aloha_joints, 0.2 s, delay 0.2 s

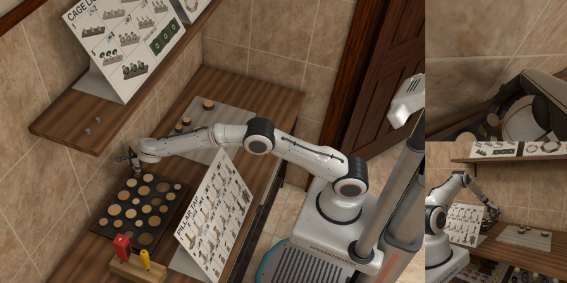R joints -16 60 57 -60 55 81, 882 130 70, 14 8 -99, 65 -76 3, 24, tips 21 42 176, 34 89 178, 8 87 178, -15 61 79, -31 59 72. Torso joints 536. Base. Camera 87 1050 1523, 29 -61 -74, -90 -44 1
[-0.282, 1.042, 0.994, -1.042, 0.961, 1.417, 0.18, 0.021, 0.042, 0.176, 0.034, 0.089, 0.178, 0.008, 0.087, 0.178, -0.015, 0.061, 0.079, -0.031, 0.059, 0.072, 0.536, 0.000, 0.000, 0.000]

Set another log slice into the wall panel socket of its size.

[-0.283, 1.046, 1.007, -1.049, 0.948, 1.438, 0.07, 0.022, 0.053, 0.173, 0.033, 0.083, 0.176, 0.008, 0.083, 0.176, -0.015, 0.062, 0.079, -0.030, 0.059, 0.073, 0.536, 0.000, 0.000, 0.000]
